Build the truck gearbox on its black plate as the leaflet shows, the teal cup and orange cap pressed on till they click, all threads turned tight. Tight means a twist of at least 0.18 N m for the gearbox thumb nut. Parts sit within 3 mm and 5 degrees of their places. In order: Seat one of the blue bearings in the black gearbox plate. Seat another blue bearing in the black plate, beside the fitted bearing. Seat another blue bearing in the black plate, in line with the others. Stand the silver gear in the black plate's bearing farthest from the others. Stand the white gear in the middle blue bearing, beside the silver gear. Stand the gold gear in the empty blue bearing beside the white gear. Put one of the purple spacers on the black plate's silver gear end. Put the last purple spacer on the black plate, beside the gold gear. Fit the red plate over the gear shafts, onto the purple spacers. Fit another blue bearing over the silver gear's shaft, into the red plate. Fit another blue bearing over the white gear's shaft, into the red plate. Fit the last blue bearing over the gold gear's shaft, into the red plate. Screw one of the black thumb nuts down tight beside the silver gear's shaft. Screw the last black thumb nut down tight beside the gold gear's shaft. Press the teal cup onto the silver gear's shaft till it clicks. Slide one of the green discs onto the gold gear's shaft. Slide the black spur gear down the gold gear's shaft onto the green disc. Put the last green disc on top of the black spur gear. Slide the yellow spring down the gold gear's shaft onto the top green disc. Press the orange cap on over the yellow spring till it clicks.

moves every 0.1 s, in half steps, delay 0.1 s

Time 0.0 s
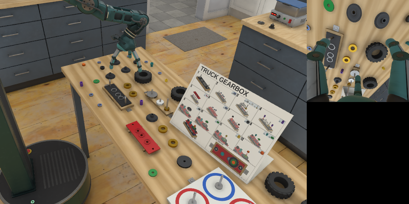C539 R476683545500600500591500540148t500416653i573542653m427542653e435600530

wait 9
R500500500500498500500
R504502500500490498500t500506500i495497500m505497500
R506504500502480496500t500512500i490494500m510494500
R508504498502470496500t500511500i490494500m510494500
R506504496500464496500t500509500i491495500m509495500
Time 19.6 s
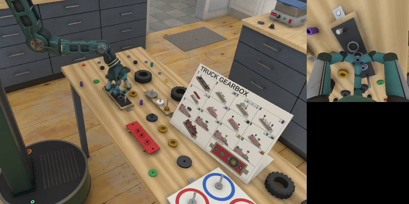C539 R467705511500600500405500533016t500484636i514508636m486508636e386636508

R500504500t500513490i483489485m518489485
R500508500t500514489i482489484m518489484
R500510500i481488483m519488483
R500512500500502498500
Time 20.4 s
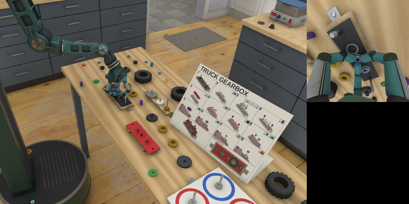C539 R467708511500600500410500543016t500484636i514508636m486508636e388636508

R500506500500504500500
R498508500500492500500
R498510500500480500500
R500512500500476502500i481488483m519488483
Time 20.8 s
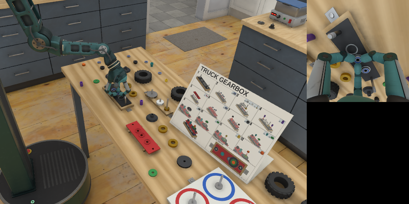C539 R467708511501600500408501540016t500484636i514508636m486508636e387636508

R500512500500482502500i481488484m519488484
hold
Ri481488484m519488484
Ri482488484m519488484
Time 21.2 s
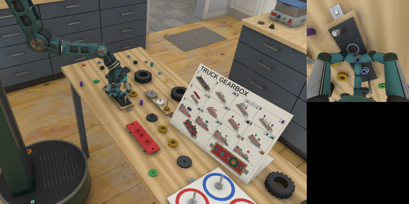C539 R467708511501600500406501533016t500484636i514508636m486508636e387636508

Rt500511492i485491488m515490488
Rt500504498i495496497m506496497
R500506500t500499500i500500501m500500501
Rt500498500i501501500m499501500
R500504500t500497500i502501500m498501500
R498500500t500497500i503502500m497502500
R498494500t500496500i504502500m496502500
R498482502
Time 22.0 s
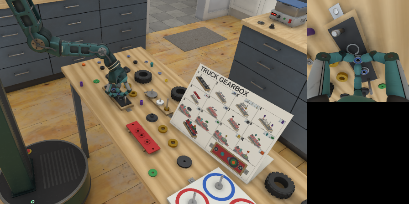C539 R467708511500600500406500533020t500481636i516509636m484509636e387636508

R498472506500498500500
R489460526t500499501i501501501
R478452547500496500500
R467448573500496500500
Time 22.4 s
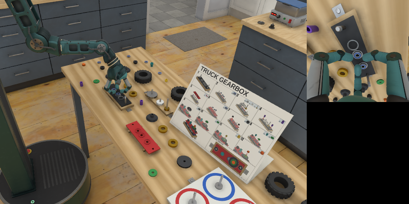C539 R466703513500600500405500532027t500478636i519511636m482511636e385636508

R461448589500494500500m499500500
R456458601500492502500
R454474604500492502500
R454490606500492500500
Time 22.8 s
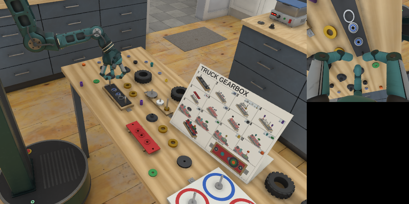C539 R459693530501600500404501528028t500478637i519511637m481511636e380637510

R454502608502492500500
R454510608502490502500
R452514608502490502500
R452518608500492500500
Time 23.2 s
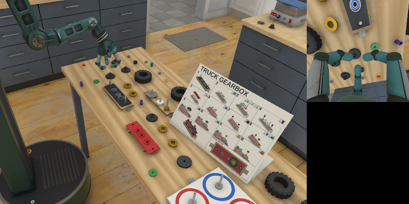C539 R449692552501600500403501522028t500478637i519511637m481511636e380637515

R454522608500494500500
R454524606502494502500
R454526604502496502500
R457526599
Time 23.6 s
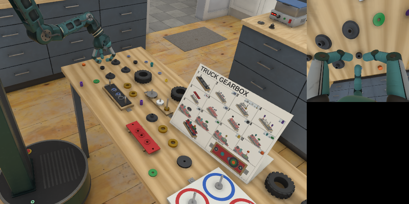C539 R439697574501600500401501517028t500478637i519511637m481511636e383634525

R461524591500498500500
R472518565
R483512541
R491506518
